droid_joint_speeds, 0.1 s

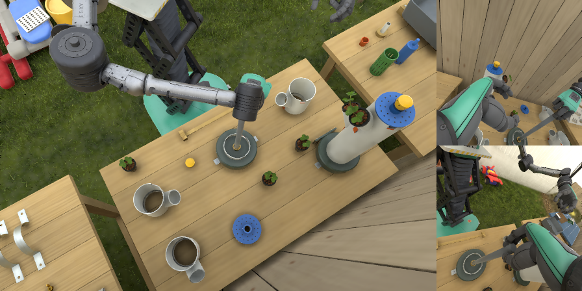R joints 98 60 -104 82 132 -79 -86, 460 -272 440, 0 -1 -100, -19 98 -1, 11, tips 15 34 124, 24 59 126, 6 62 125, -10 40 63, -21 39 57. L joints 46 34 -34 94 85 -54 40, 542 25 534, -18 -86 -48, -98 21 0, 46, tips 15 -16 124, 23 -77 125, 6 -77 125, -10 -40 66, -22 -39 60. Torso joints 429. Base. Camera 571 -629 1138, -16 29 -95, 88 48 0

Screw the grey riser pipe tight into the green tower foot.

[0.35, 0.61, -0.32, 0.93, -0.77, 1.24, 2.16, 1.00, 0.000, 0.000, 0.000, 0.000, 0.000, 0.000, 0.000, 0.000, 0.000, 0.000, 0.000, 0.000, 0.000, 0.000, 0.000, 0.01, -0.01, 0.00, -0.02, 0.00, -0.01, -0.01, 0.53, 0.000, 0.000, 0.000, 0.000, 0.000, 0.000, 0.000, 0.000, 0.000, 0.000, 0.000, 0.000, 0.000, 0.000, 0.000, -0.003, 0.000, 0.000, 0.00]
